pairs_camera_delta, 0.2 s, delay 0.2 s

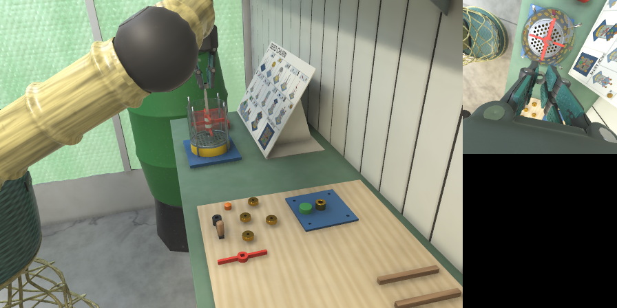R -73 -206 1028, 6 88 47, 97 -16 18, 15. Base. Camera 555, -6 -88 -47

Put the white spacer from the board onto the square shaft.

position x=-8 y=-16 z=+52 rotation rx=+0.5 ry=+0.1 rz=-0.3 grip=-15 | base forward=+0 left=+0 turn_left=+0.0
